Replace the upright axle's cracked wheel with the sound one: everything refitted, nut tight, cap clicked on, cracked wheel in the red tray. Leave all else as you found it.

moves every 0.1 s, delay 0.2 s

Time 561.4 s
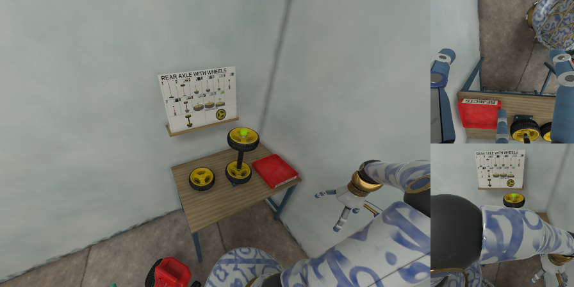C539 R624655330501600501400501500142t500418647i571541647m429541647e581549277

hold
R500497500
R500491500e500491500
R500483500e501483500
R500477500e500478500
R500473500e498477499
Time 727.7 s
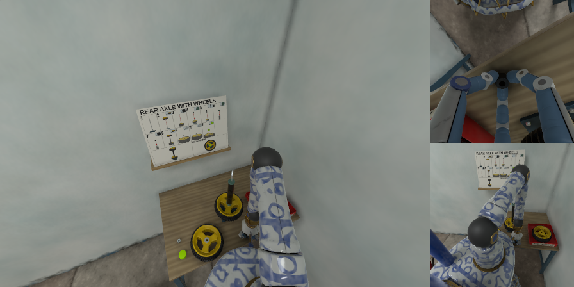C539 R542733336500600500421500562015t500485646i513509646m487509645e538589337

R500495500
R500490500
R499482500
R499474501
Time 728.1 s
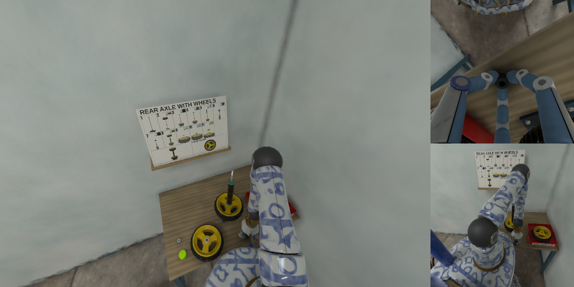C539 R542731336500600500421500562015t500485646i513509646m487509645e538588337

R497463503
R496455505
R495451506
R495450506
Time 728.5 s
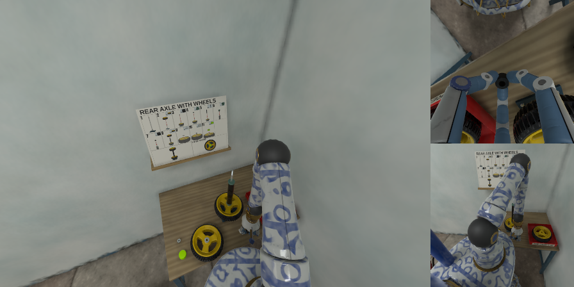C539 R541718337500600500421500562015t500485646i513508646m487509645e539577332

R494449506
R494449506
R494449507
R494449507
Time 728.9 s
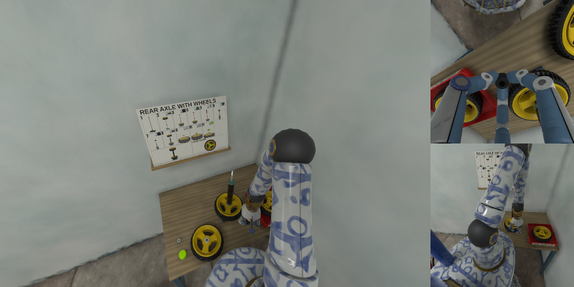C539 R538696339500600501421500562015t500485646i513508646m487508645e541558317

R494449508
R493450509m509492495
R492450511
R491451512
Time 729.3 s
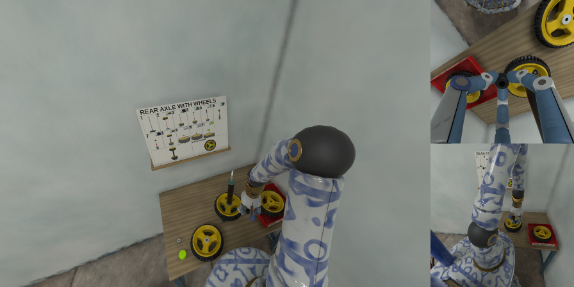C539 R536674342500600501421500562015t500485646i513508646m487508645e543545300

R490451514
R490452516
R489453518
R488453520
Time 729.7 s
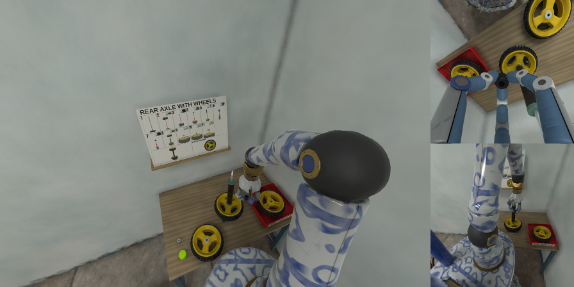C539 R532652347500600501421500562015t500485646i513508646m486508646e540538286

R487454521
R486455522
R486457522
R486462523
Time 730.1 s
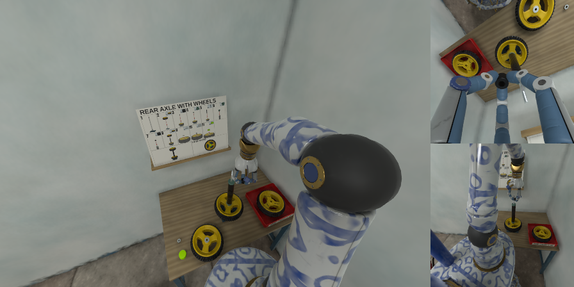C539 R526632355500600500421500562015t500485646i513508646m486508646e538537282

R486478525
R485496526500500500500t500510495i491492495m511494494
R487511521
R491518514
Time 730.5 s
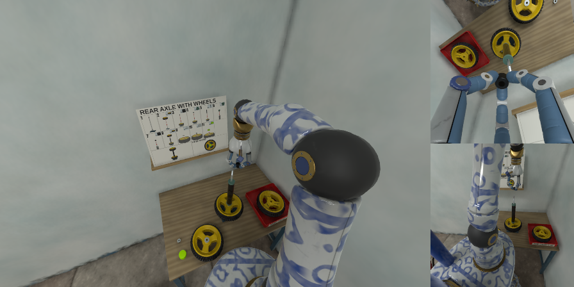C539 R521620364500600500421500562015t500485646i513508645m486508646e537538287

R496519508
R499517503
R500510500m509492495
hold
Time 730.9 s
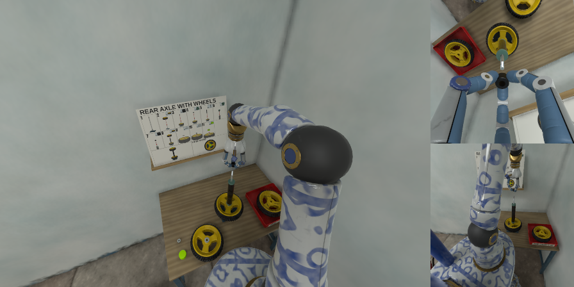C539 R517627371500600500421500562015t500485646i514508646m487509645e537542295

hold
hold
R500507500
R500513500
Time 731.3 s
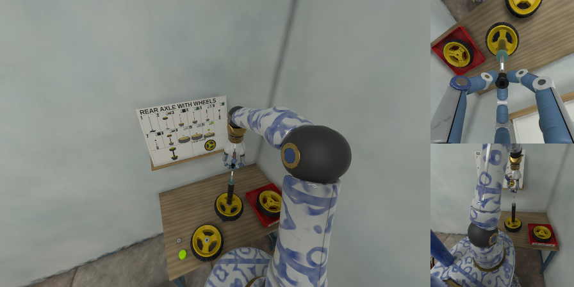C539 R517629371500600500421500562015t500485646i513508646m487508646e537542296

R500513500
R500510500
R500508500
R500507500
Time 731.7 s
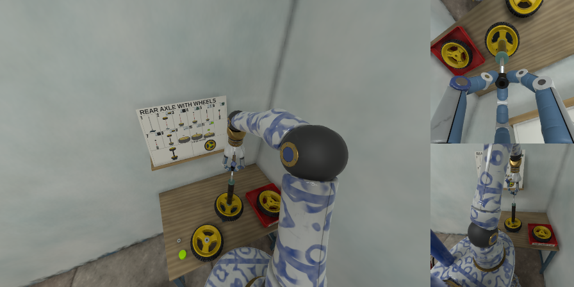C539 R517633371500600500421500562015t500485646i513508646m487508646e537543297

hold
hold
hold
R500507500
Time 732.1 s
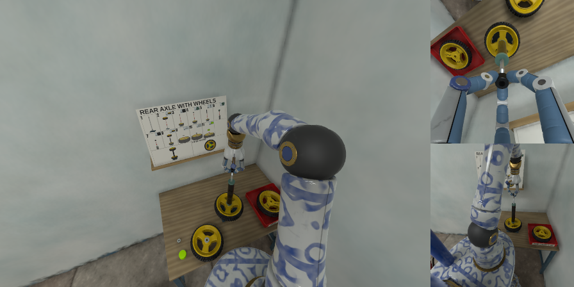C539 R517636371500600500421500562015t500485646i513508646m487508646e537543298

R500515500
R500521500
R500523500
R500524499i490494494
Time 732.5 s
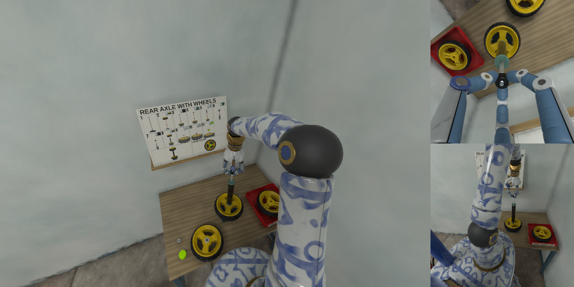C539 R517640371500600500421500562015t500485646i513508646m487508646e537544299

R500524500
R500520500
R501515500
R501510499
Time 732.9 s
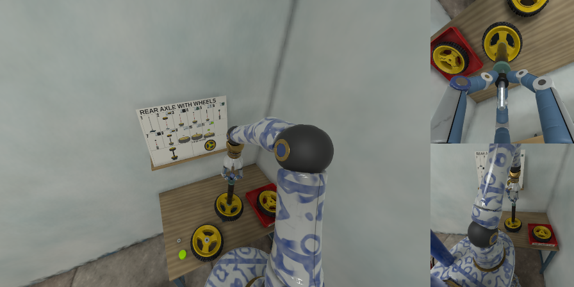C539 R517650371500600500421500562015t500485646i513508645m486508646e537546303

R500507499
R500504500500500499500
R500501500
hold
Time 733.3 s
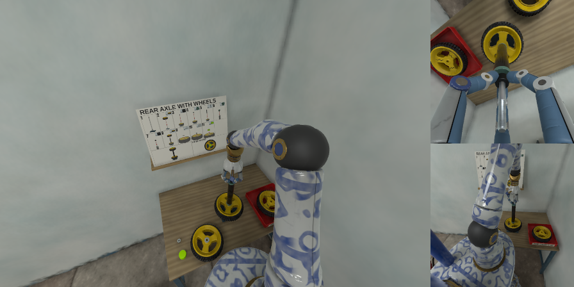C539 R517655371500600500421500562015t500485646i513509645m486508646e537548306

hold
R500499500t500507497i493494497m508495496
R500498500t500503499i498498499m503498499
Rt500499500i501500500m499500500
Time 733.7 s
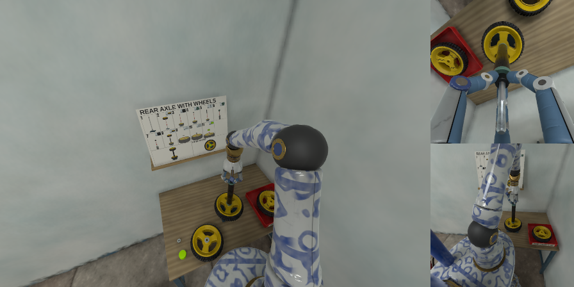C539 R517655371501600500421501562015t500485646i513509645m486508646e537548306

Rt500499500i501501500m499500500
Rt500498500m498501500
R500499500t500498500i502501500m498501500
R500495500t500493500i505503500m495503500
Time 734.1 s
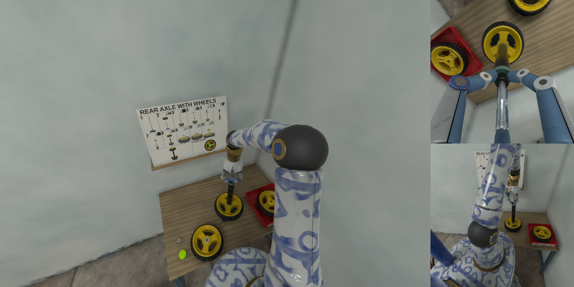C539 R517654371501600500421501562018t500483647i515510646m485509646e537548306

R500490500t500488500i511505500m490505500
R500483499t500484500i515508500m486508500
R500475500t500483500i517509501m484509501
R500464500t500482500i518510501m483510501
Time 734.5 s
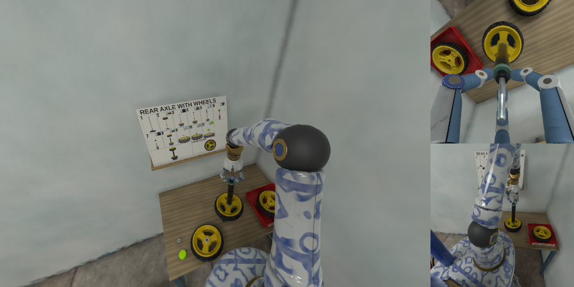C539 R517651371501600500421501562034t500474647i521513646m478512646e537547305

R500458500t500486500i513507500m487507500
R500460499
R499467496
R494473488
